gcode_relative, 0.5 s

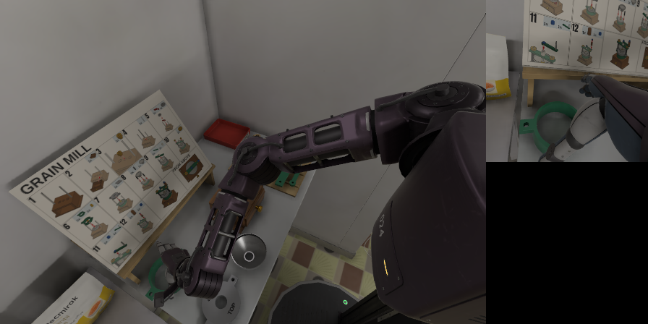R 539 61 97, 37 27 -89, 69 -72 7, 81, tips 13 -16 101, 13 119 82, -2 111 99, -13 108 94, -18 32 45. Base. Camera 262 183 742, 22 -63 -74, -96 -29 -4

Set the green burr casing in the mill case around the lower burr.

G91 G1 X17.1 Y-6.2 Z-43.3 A0.2 B0.2 C-4.7 S80.6
